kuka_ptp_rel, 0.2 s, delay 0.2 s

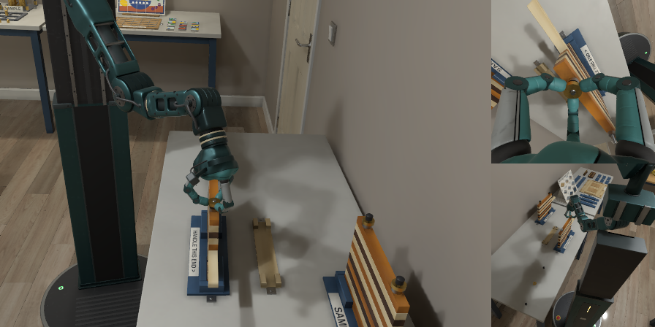R joints -31 38 72 -11 -72 -164, 572 274 228, 0 -1 -100, -97 -26 0, 22, tips 0 -20 136, 17 10 135, -16 9 136. Torso joints 835. Base. Camera 1446 61 864, -82 27 -50, 27 96 6

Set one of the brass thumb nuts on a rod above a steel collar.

PTP_REL {A1 -0.03, A2 -0.08, A3 0.22, A4 -0.02, A5 -0.14, A6 0.00}
GRIP(23.7)
SET_thumb({thumb_x 0.0, thumb_y -4.7, thumb_z 2.0})
SET_index({index_x 5.1, index_y 7.1, index_z 2.9})
SET_middle({middle_x -5.0, middle_y 5.0, middle_z 2.6})
